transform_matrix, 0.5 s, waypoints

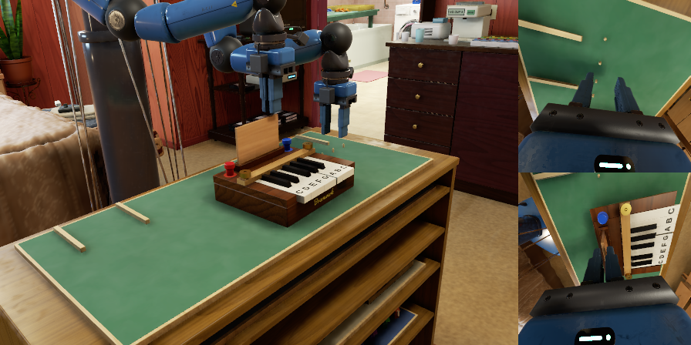R 476 226 182, -1 0 -100, 92 38 -1, 10. L 420 429 77, 1 0 -100, 93 38 0, 40. Base. Camera 1330 -205 423, -84 39 -38, 44 90 -5
right matrix: -0.380 0.925 -0.011 0.476 0.925 0.380 -0.001 0.226 0.003 -0.010 -1.000 0.182; gripper: 0.010
left matrix: -0.380 0.925 0.007 0.420 0.925 0.380 -0.005 0.429 -0.007 0.005 -1.000 0.077; gripper: 0.040
base: 0.000 0.000 0.000

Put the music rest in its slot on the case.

right matrix: -0.380 0.925 0.002 0.476 0.925 0.380 0.007 0.226 0.006 0.005 -1.000 0.185
left matrix: -0.379 0.925 0.007 0.420 0.925 0.379 -0.010 0.428 -0.012 0.003 -1.000 0.077
